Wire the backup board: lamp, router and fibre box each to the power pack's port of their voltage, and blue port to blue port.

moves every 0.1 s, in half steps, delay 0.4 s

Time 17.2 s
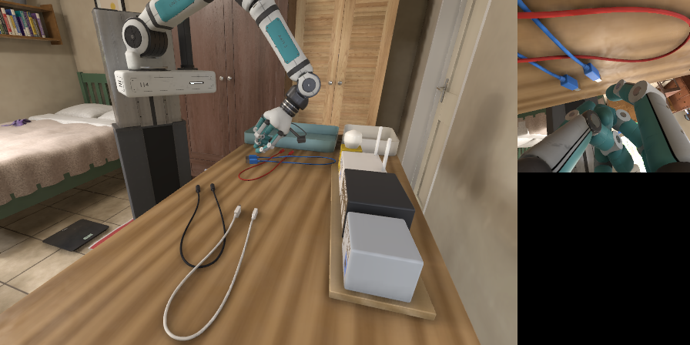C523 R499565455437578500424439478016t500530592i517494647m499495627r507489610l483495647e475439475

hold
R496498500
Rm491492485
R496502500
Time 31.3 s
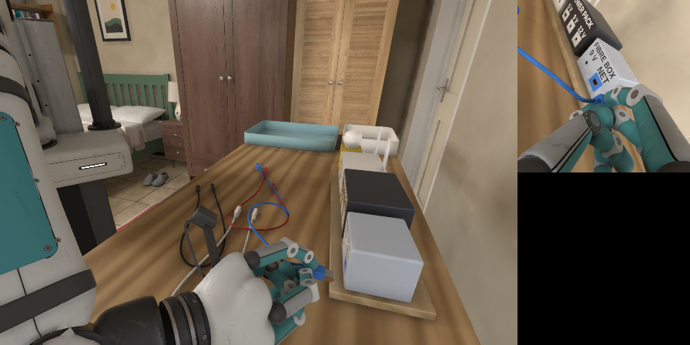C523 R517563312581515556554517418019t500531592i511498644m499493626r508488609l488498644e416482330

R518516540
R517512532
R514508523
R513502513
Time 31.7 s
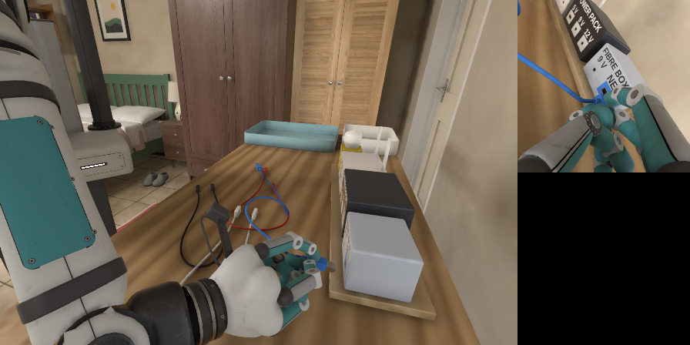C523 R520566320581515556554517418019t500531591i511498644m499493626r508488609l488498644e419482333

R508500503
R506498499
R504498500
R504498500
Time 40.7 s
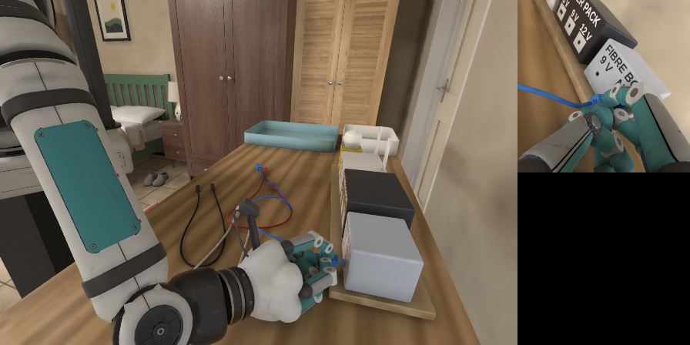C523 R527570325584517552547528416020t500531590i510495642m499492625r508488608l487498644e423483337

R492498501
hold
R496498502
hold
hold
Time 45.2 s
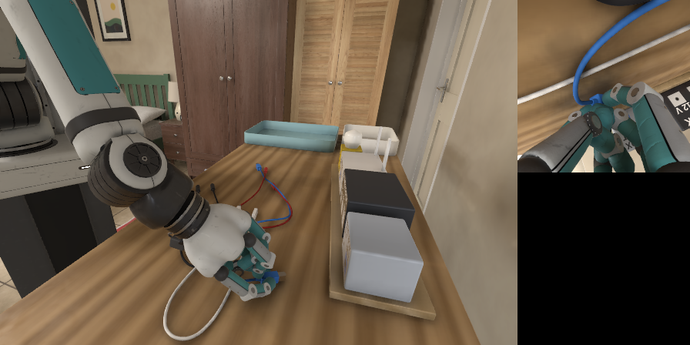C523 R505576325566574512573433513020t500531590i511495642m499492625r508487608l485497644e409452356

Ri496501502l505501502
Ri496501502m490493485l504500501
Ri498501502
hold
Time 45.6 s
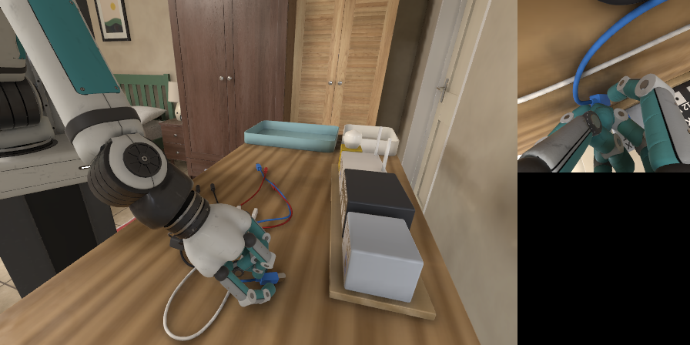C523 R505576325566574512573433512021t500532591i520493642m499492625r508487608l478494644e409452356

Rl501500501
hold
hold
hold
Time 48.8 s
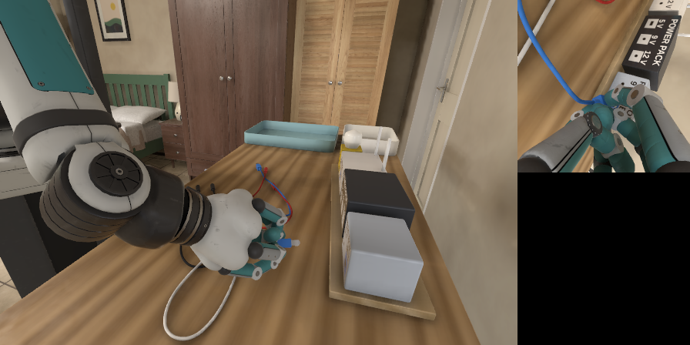C523 R509563327569556545572452450021t500531590i512498644m498491625r508487608l488499645e409457348

R516502500536512502500
R516504500536512502500
R514506501536512502500
R514506501536512500500
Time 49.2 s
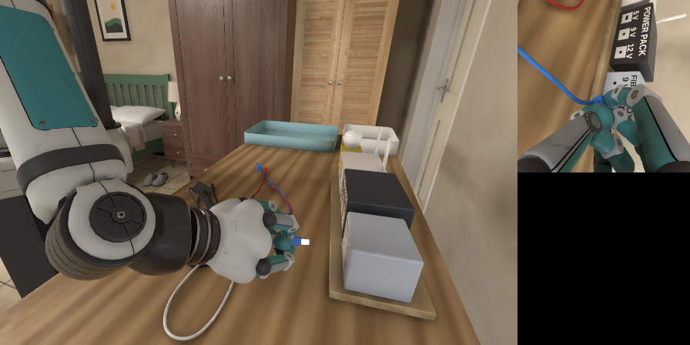C523 R513562328572544553568469433021t500532591i512498644m498491625r508487608l488499645e413463344

R512508501536512500500
R512508499534512502500
R510508499532510503500
R508508499526508501500
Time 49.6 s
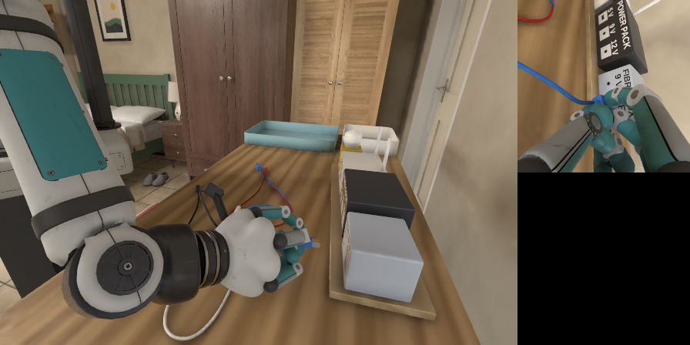C523 R517563328576531557562491422021t500531590i512498644m498491625r508487608l488499645e416470340

R504504500518506500500
R500500500510504499500
R498498500
hold
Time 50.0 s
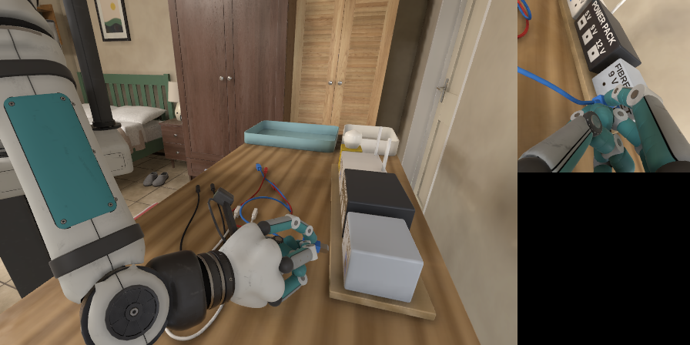C523 R520565328580518557556512418021t500532591i512498644m498491625r508487608l488499645e419476337

hold
hold
hold
hold
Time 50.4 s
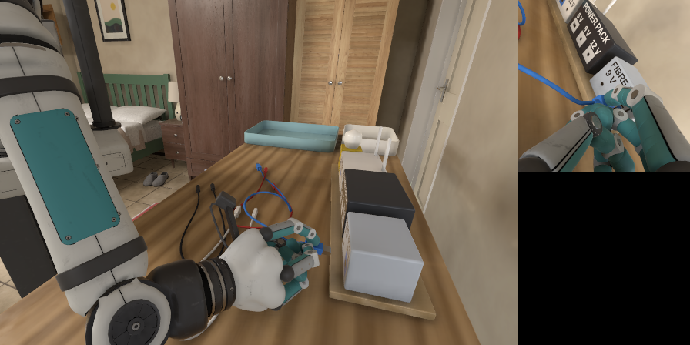C523 R521566327582514556554517417021t500531590i512498644m498491625r508487608l488499645e420479336

hold
hold
hold
hold
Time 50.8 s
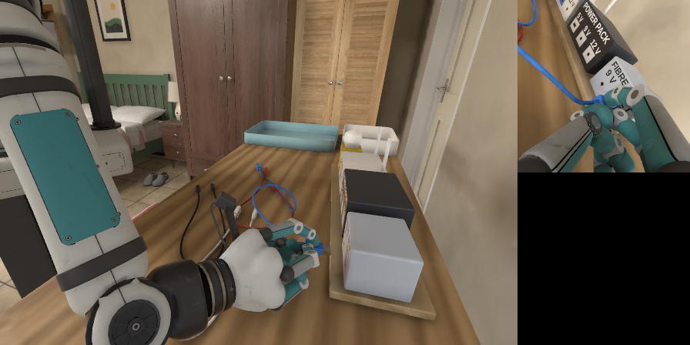C523 R521566327582514556554517417021t500532590i512498644m498491625r508487608l488499645e420479336

R508510497
R517520494
R519518494
R516508496
R512500499
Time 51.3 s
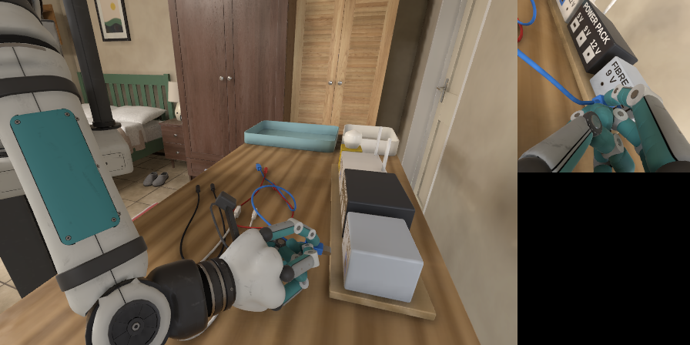C523 R521566327582514556554517417021t500531590i512498644m498491625r508487608l488499645e420479336

R508498499
R504496498
R504496498
R504496500
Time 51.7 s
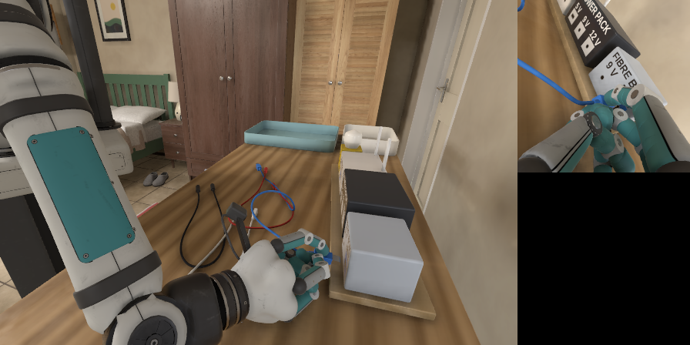C523 R525570326581514556554517418021t500532590i512498644m498491625r508487608l488499645e423484335

hold
R500496500
hold
R500496500500500500500
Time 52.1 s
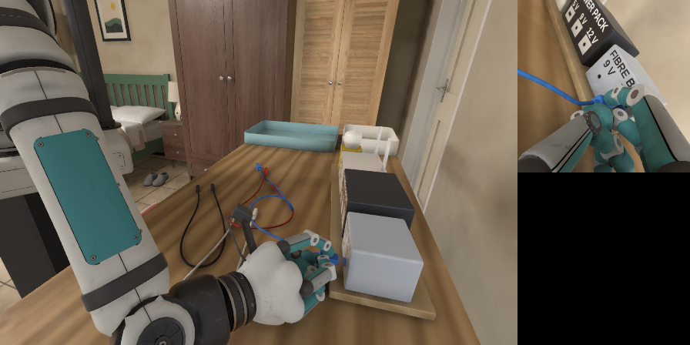C523 R527570326582514556554517417021t500532591i512497644m498491625r508487608l488499645e424485335

hold
hold
R502496500
R502496500500500500500
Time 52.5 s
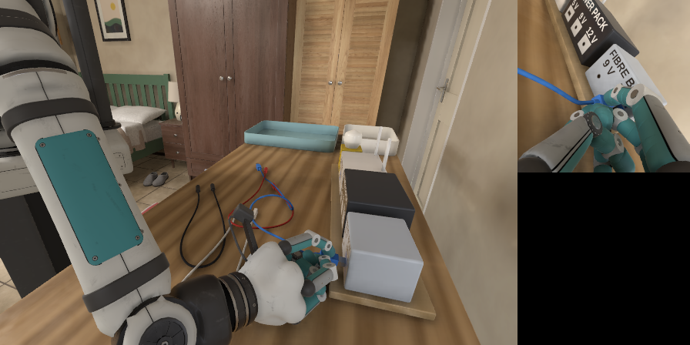C523 R527570326581514556554517418021t500532590i512497644m498491625r508487608l488498645e424486336

R502498500503502506500
R502500500507504509500
R502500502511508511500
R502502502511512509500
R502504502507508505500
R502506500
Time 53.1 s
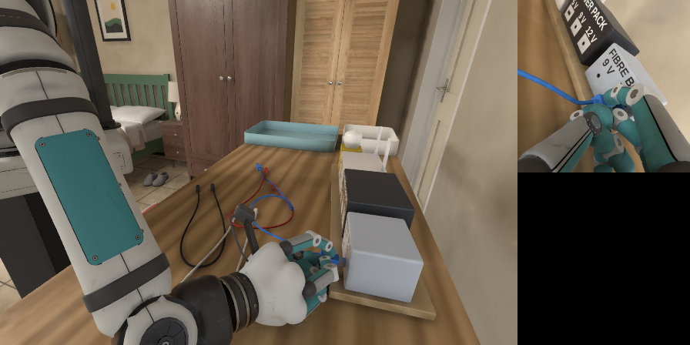C523 R527570325581515556553519418021t500531590i512496644m498491624r508487608l489498645e424485336

R502496502
R502490504m490493485
R502494498
R499502490
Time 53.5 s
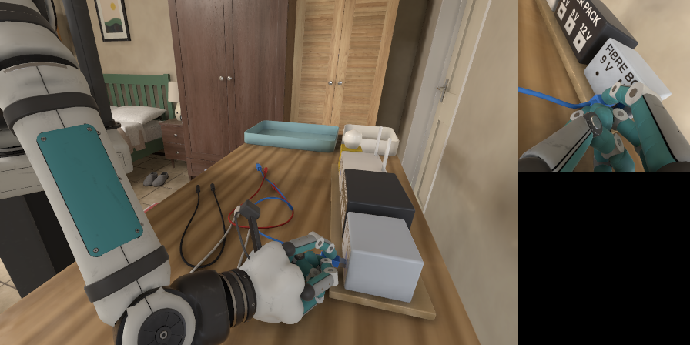C523 R528571325583517552547528416021t500532590i512494644m498491625r508487608l489499644e424484336

R502500500
R505496512
R502494504
R499494488
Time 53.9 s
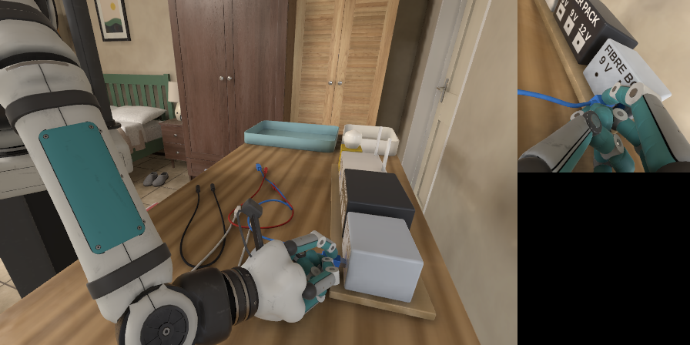C523 R528571325583517553547528416021t500532591i511494644m498491624r508487608l488499644e424484337

R499498494
R502502504
R503496506
R502488500
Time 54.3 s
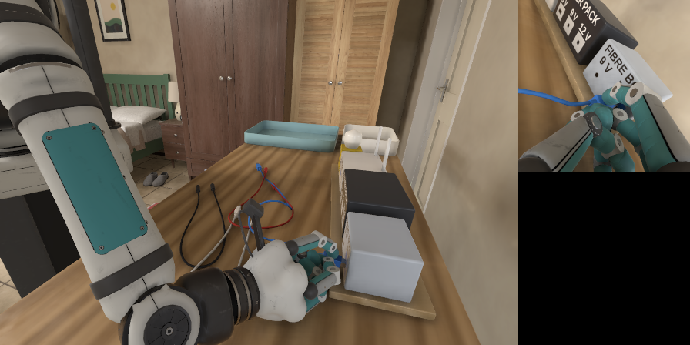C523 R529571326583517552547528416021t500532590i511495644m498491625r508487608l488499644e424484337

R502496496
R501504494
R502502496
R504496502
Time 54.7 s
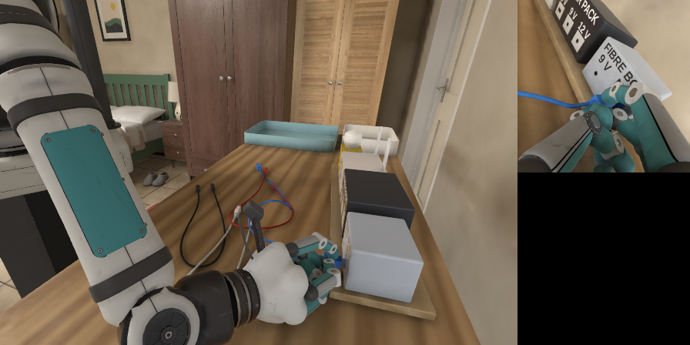C523 R529571325583517552547528416022t500532591i511494644m498491624r508487608l488499644e424484337

hold
hold
hold
R502500498
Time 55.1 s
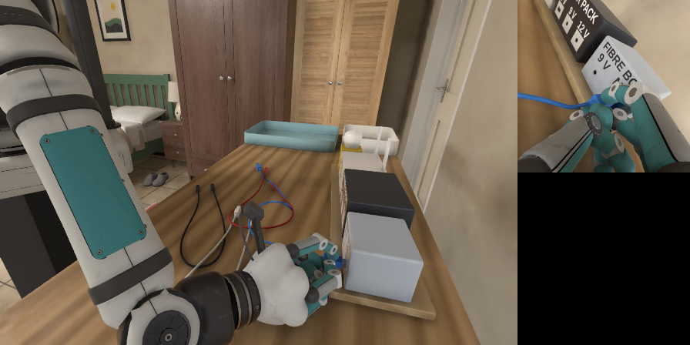C523 R529571325583517553547528416021t500532590i511493644m498491624r508487608l488498645e424485336

R502502498
R504494500
R504488502
R502492496
R501498490
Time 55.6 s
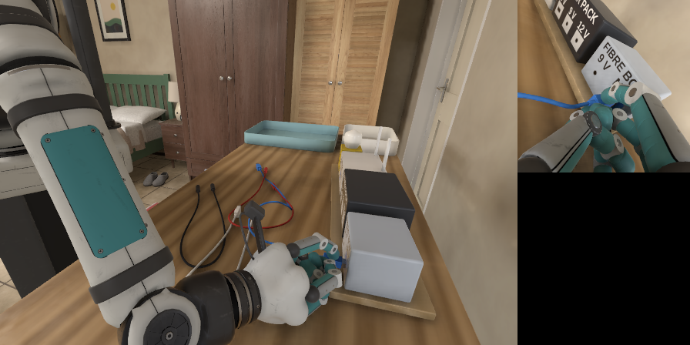C523 R529571325583517553547528416022t500532591i511493644m498490624r508487608l488498645e424485336

R502498500
R505494510
R502492502
R501492490
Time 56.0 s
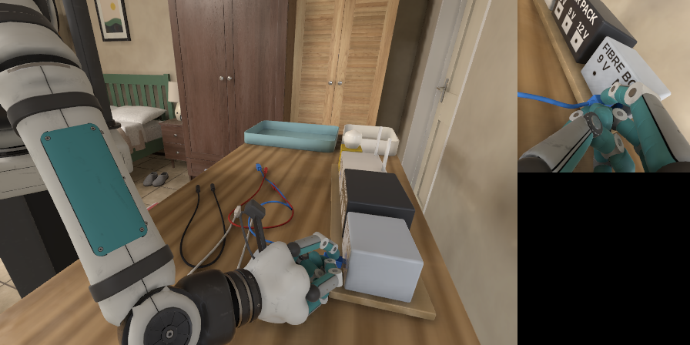C523 R529571325583517553547528416022t500532590i511493644m498491624r508487608l488498645e424485336

R501496494
R504500504
R504494504
R502488500
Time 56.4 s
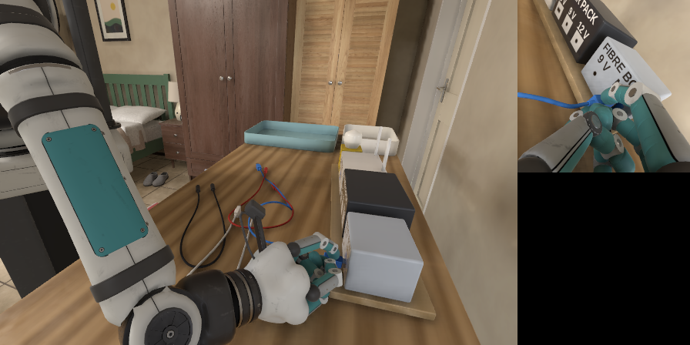C523 R529571325583517553547528416022t500532590i511494644m498490624r508487608l488498645e424485336

R502494496
R501502494
R502500496
R502494500
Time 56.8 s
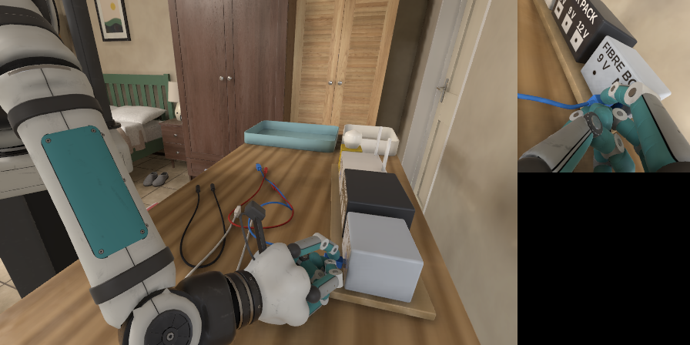C523 R529571325583517553547528416022t500531590i511493644m498490624r508487608l488498645e424485336

R502494502
hold
hold
R504498500
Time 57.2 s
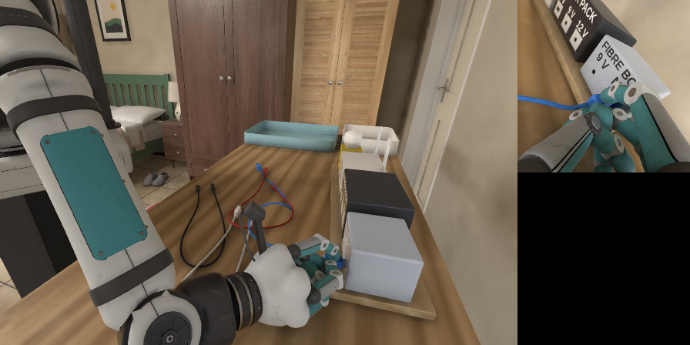C523 R529571324583517553547528416022t500532590i511493644m498490624r508487608l488497645e424485336

R506500499
R508494501
R508488503
R506492497
R503498492
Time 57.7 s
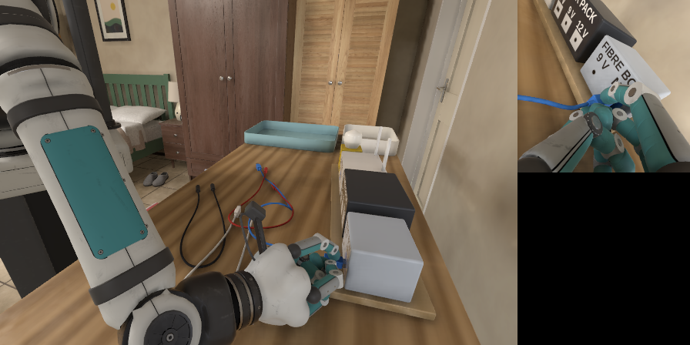C523 R529571325583517553547528416022t500532590i511493644m498490624r508487608l488498645e424485336

R504496500
R505494510
R502492504
R499492492
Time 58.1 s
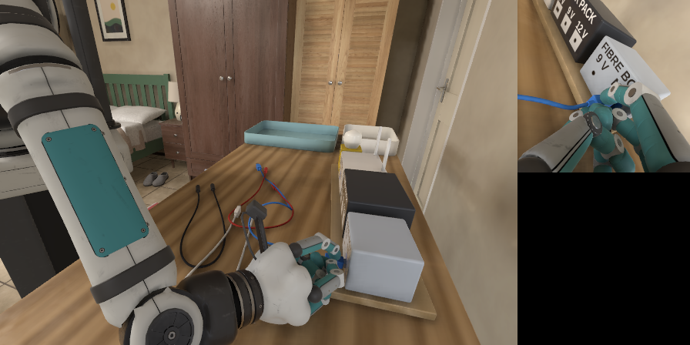C523 R530571324583517553547528416022t500532590i510493643m498490624r508487608l487498645e424485336

R500496496
R500500504
R500494504
R498488500
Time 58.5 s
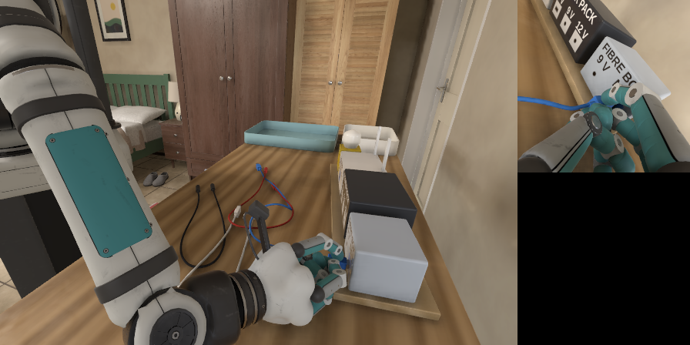C523 R530571325583517552547528416022t500532590i510495643m498490624r508487608l487499645e424485337

R498494496
R497502494
R498500498m490493485
R498494502
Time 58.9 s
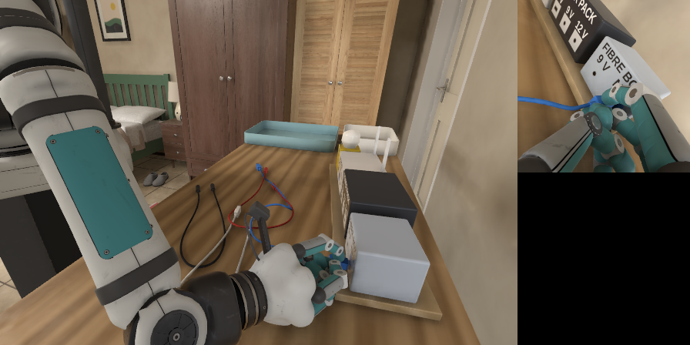C523 R531571324583517552547528416022t500532590i511495643m498490624r508487608l488500645e425485337

hold
hold
Ri501499498l500498498
Ri508497500l492497500
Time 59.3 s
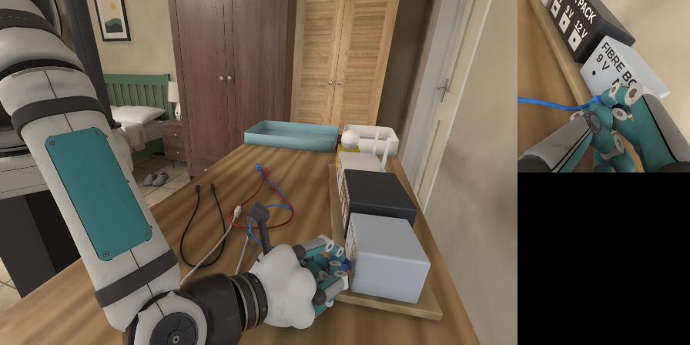C523 R531571324583517552547528416022t500532591i510495644m498490624r508487608l488500645e424486336

Ri508497500l492497500
Ri508498500l492497500
Ri506498499l492496499
Ri503499499l493496499
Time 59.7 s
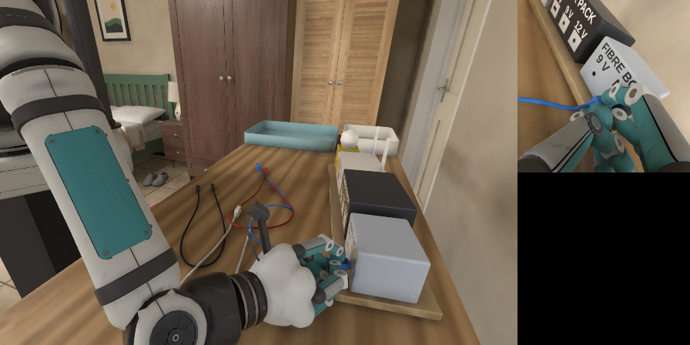C523 R531571324583517552547528416022t500532590i511495643m498490624r508487608l487500645e424485336

Ri501500500m490493485l494496500
Rl497497501
Rl500498502
Rl502499503
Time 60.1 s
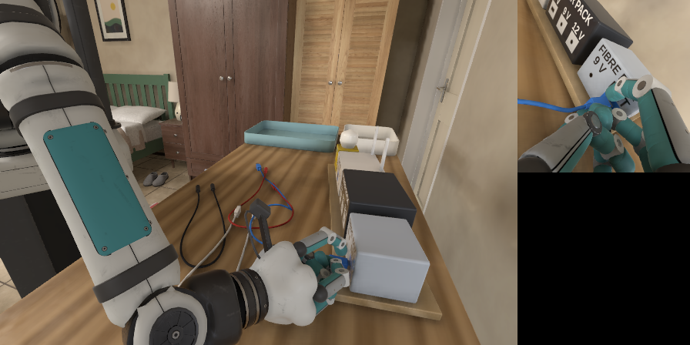C523 R531569324583517552547528416022t500532591i519492642m498490624r508487607l480498644e424485337

R496506504l505501501
Rl505502500
R498500502498502500500l505504498
R498496502488500501500l503505497
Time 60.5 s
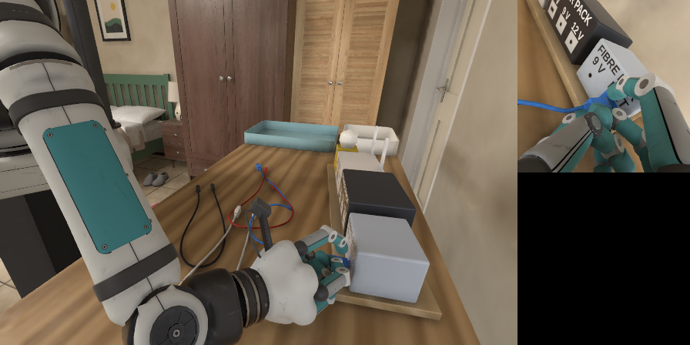C523 R531569324583518552547528416022t500532590i520492642m498490624r508487608l479497644e424485337

R498492502476500504500l501504496
R498492502472500505500l497502498
R498490502470500505500l495498499
R496494504467496507500l496495499
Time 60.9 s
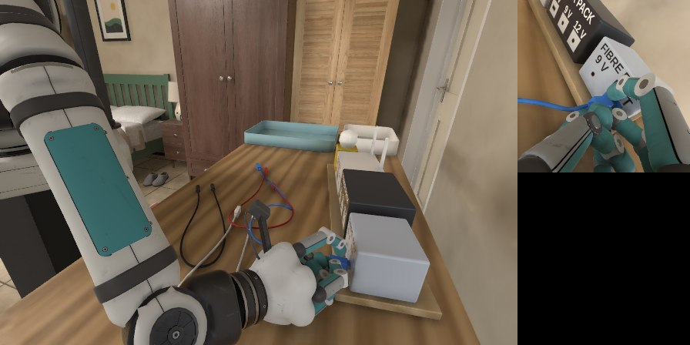C523 R531570324583518552546528416022t500532590i520492642m498490624r508487608l483497646e424485337

R492494505465490508500l498494500
R490494505465488508500l501497501
R492494503465488508500i499501502l504500502
R492494505465490510500i497502502l506501501
